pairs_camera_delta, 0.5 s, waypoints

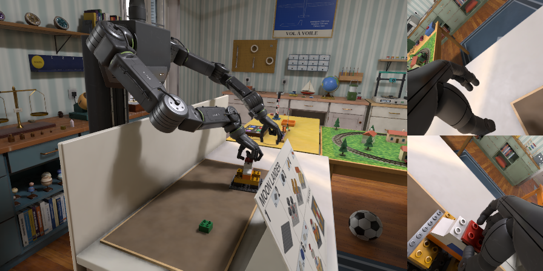R 183 104 1024, -3 96 27, 96 11 -26, 24, tips 14 14 91, 14 64 91, 5 37 61, -8 33 55, -18 33 49. L 306 25 1178, -3 96 27, -96 -11 26, 56, tips 13 -5 104, 20 -73 105, 5 -73 105, -9 -33 56, -18 -32 50. Base. Camera 481, 3 -96 -27

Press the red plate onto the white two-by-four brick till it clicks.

R: position x=+0 y=-10 z=-3 grip=+1 thumb thumb_x=+0 thumb_y=+0 thumb_z=+0 index index_x=+0 index_y=+0 index_z=+0 middle middle_x=+0 middle_y=+0 middle_z=+0 ring ring_x=+0 ring_y=+0 ring_z=+1 little little_x=+0 little_y=+0 little_z=+1 | L: position x=+0 y=+0 z=+0 grip=-1 thumb thumb_x=+0 thumb_y=+0 thumb_z=+0 index index_x=+0 index_y=+0 index_z=+0 middle middle_x=+0 middle_y=+0 middle_z=+0 ring ring_x=+0 ring_y=+0 ring_z=+0 little little_x=+0 little_y=+0 little_z=+0 | base forward=+0 left=+0 turn_left=+0.0
